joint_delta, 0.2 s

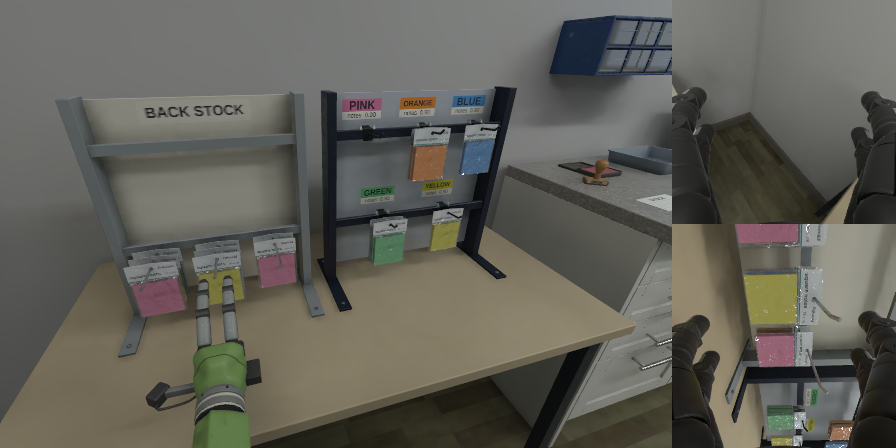R joints -53 -15 62 80 -40 -62 59, 549 148 121, 98 20 0, 0 0 100, 126, tips 18 -72 147, 18 72 147, -18 72 147, -18 -71 147. L joints 58 22 73 95 122 144 -135, 325 588 370, 52 83 -20, 85 -48 21, 126, tips 18 74 147, 18 -74 147, -18 -74 147, -18 74 147. Torso joints 377. Base. Head -5 27. Camera 123 -5 513, 89 -8 -46, -9 -100 0

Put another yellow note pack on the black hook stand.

R494508497493497498504500i500499500m500499500r500500500 B500500500 E499500
